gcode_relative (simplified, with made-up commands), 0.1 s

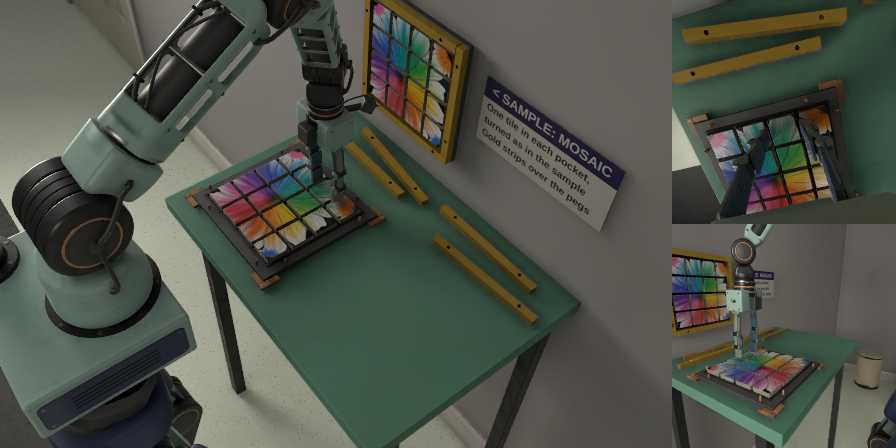R 509 160 47, 0 1 -100, 0 -100 -1, 54. Base. Camera -58 -628 1035, 39 53 -75, 80 -60 0

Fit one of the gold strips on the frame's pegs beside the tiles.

G91 G1 X1.8 Y-4.3 Z5.3 A0.0 B0.0 C-1.2 S53.5
